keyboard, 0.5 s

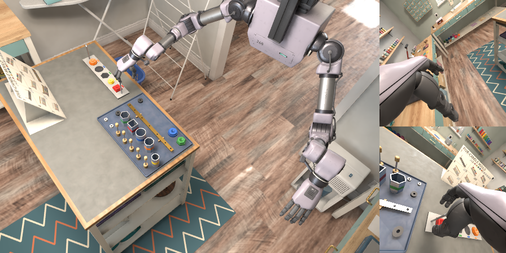R -240 1129 1081, -2 100 3, -91 -1 -41, 57, tips 15 11 124, 24 83 125, 5 83 125, -11 40 66, -27 38 59. L 475 1000 366, 0 100 0, 62 0 79, 96, tips 15 12 123, 26 -105 124, 5 -106 125, -16 -106 122, -40 -102 103. Base. Camera 1292, 7 82 57, 100 -9 0

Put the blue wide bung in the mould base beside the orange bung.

R> d84 r1 s74 q19
